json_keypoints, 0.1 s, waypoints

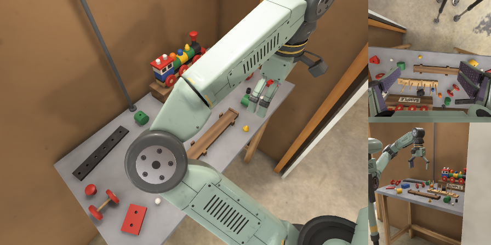R 464 -267 272, 0 0 -100, 0 100 0, 120. Base. Camera 387 129 667, 42 -42 -81, -78 -62 -9
{"arm": {"points": [463.7, -267.0, 392.1, 463.7, -337.1, 272.2, 463.8, -197.1, 272.0]}, "base": [0.0, 0.0, 0.000]}

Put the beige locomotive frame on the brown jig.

{"arm": {"points": [464.3, -267.8, 391.5, 464.2, -337.9, 271.5, 464.3, -197.9, 271.4]}, "base": [52.5, -56.8, -0.069]}
